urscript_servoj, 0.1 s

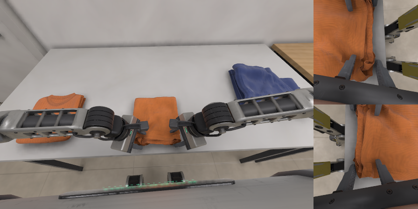R joints 67 53 -106 136 -130 56 -12, 262 -90 820, 8 38 -92, 97 20 16, 46. L joints 56 44 -92 132 -128 65 -18, 264 47 820, 4 -39 -92, -95 28 -16, 46. Torso joints 411. Base. Head -4 55. Camera 112 -5 1273, 57 -4 -82, -7 -100 0
servoj([1.1721, 0.9232, -1.8492, 2.3817, -2.2696, 0.9688, -0.2069]) # right
rq_move(148) # right
servoj([0.9696, 0.7689, -1.6119, 2.3112, -2.2425, 1.1316, -0.3130]) # left
rq_move(148) # left
set_torso([0.411])
set_base([0.000, 0.000, 0.0000])
set_head([-0.0691, 0.9587])

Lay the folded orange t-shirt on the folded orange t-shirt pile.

servoj([1.1726, 0.9208, -1.8495, 2.3699, -2.2576, 0.9623, -0.2169]) # right
rq_move(155) # right
servoj([0.9703, 0.7673, -1.6116, 2.3037, -2.2387, 1.1282, -0.3185]) # left
rq_move(154) # left
set_head([-0.0690, 0.9571])
